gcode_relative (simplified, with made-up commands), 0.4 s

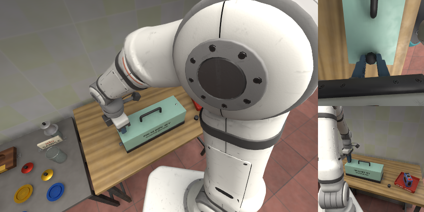R 267 352 879, 0 0 -100, -70 -71 0, 23. Base. Head 8 53. Camera -3 161 1410, 60 9 -79, 14 -99 0

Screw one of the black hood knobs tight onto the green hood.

G91 G1 X-0.1 Y-0.7 Z-0.1 A0.0 B0.0 C0.0 S37.6
